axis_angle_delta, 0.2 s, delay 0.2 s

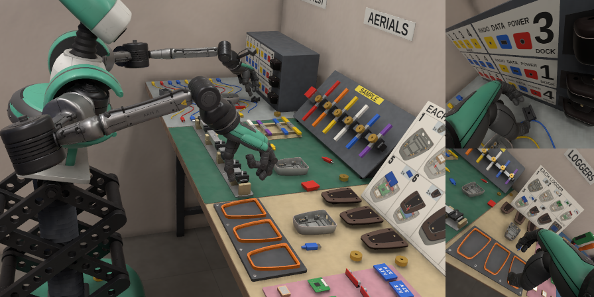R 397 -502 172, 0 0 -100, 100 2 0, 51, tips 16 14 124, 24 79 125, 6 80 125, -10 40 66, -21 39 60. L 738 394 46, 29 -18 -94, -65 -76 -5, 40, tips 15 -20 124, 23 -74 125, 7 -74 125, -10 -40 66, -22 -39 59. Base. Camera 64 -1384 670, 27 86 -42, 96 -28 4

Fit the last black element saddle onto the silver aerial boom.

right position: 0.0 0.0 0.0; gripper: 5.1; thumb: 0.0 0.1 0.0; index: 0.0 0.0 0.0; middle: 0.0 0.0 0.0; little: 0.0 0.0 0.0
left position: 0.0 -0.1 -0.2; rotation: 0.92 0.31 -0.22 0.1; gripper: 3.9; thumb: 0.0 0.0 0.0; ring: 0.0 0.0 0.0; little: 0.0 0.0 0.0
base: 0.0 0.0 0.0
